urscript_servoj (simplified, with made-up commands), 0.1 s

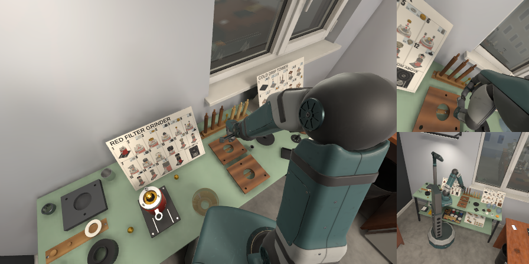R joints -23 21 132 -10 -1, 481 198 197, 1 -1 -100, 91 41 0, 2, tips 18 34 106, 18 59 107, 7 45 64. Torso joints 719. Base. Head 19 54. Camera 9 196 861, 55 19 -81, 32 -95 0
servoj([-0.4085, 0.3736, 2.3014, -0.1816, -0.0149])
rq_move(249)
set_thumb([0.018, 0.034, 0.106])
set_index([0.018, 0.059, 0.107])
set_middle([0.007, 0.045, 0.064])
set_torso([0.719])
set_base([0.000, 0.000, 0.0000])
set_head([0.3237, 0.9488])

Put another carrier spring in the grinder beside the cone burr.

servoj([-0.5227, 0.3077, 2.3733, -0.1888, -0.0008])
rq_move(253)
set_thumb([0.018, 0.037, 0.105])
set_index([0.018, 0.056, 0.106])
set_base([0.000, 0.000, 0.0003])
